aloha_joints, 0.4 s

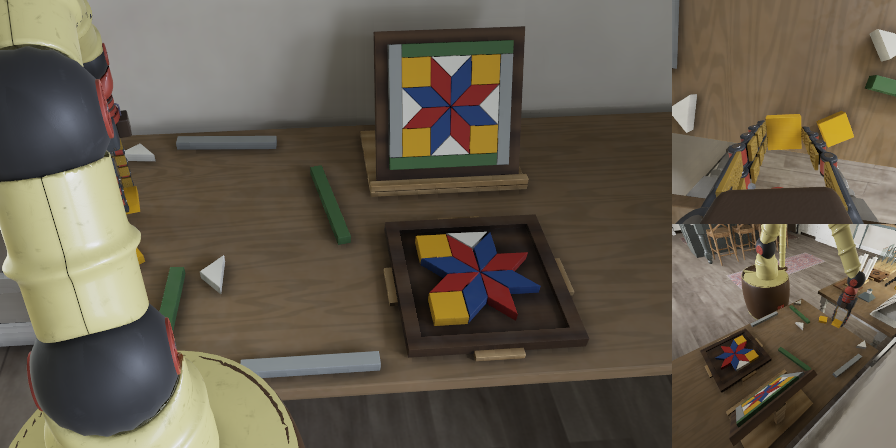R joints -14 25 34 82 0 39 92, 620 147 74, 0 0 -100, -98 -21 0, 54. Torso joints 237. Base. Camera -317 -177 870, 72 -6 -70, -8 -100 0
[-0.241, 0.441, 0.589, 1.430, 0.005, 0.676, 1.597, 0.41, 0.237, 0.000, 0.000, 0.000]

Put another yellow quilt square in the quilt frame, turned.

[-0.111, 0.360, 0.613, 1.512, 0.007, 0.652, 1.304, 0.37, 0.237, 0.000, 0.000, 0.000]
